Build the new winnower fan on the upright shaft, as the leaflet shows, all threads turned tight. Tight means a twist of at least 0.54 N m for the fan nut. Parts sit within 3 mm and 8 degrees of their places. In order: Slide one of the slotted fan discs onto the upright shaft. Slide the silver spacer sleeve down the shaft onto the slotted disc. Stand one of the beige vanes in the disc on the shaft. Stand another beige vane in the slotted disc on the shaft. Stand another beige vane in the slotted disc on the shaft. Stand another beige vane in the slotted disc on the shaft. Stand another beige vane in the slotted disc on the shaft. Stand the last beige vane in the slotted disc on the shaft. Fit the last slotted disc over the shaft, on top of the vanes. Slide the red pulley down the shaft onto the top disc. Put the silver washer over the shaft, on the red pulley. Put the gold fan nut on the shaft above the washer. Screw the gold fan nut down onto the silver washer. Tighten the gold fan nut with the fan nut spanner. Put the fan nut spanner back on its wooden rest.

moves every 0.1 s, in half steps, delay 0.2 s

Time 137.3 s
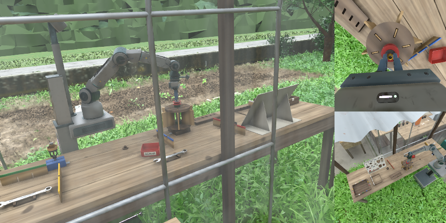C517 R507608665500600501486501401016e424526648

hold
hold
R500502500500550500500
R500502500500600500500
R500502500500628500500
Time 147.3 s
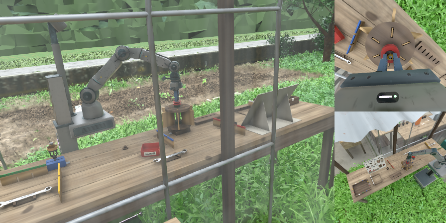C517 R508609665501600501544499590016e425522672

R498500498500632502500
R498500498500630502500
R498500498498630502500
R498498498498630500500
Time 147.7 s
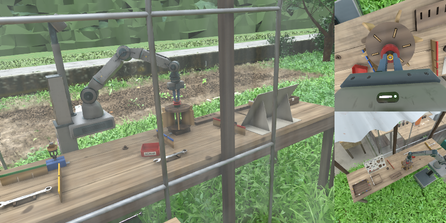C517 R508609664500600501598500521016e426523678

R498498498498630500500
R498498498500630500500
R498498498500632500500
R498498498498632500500
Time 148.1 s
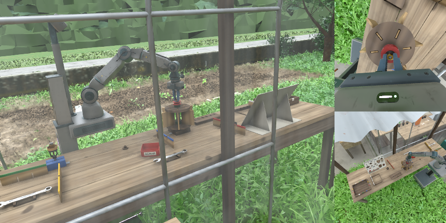C517 R508609665500600501578500437016e426525685

R500498498498630502500
R500498498500604500500
R500498498500556500500
hold
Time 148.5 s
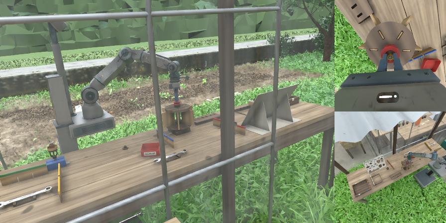C517 R507609665500600501500501400016e427528691

hold
hold
R500498498498498500514
hold
hold
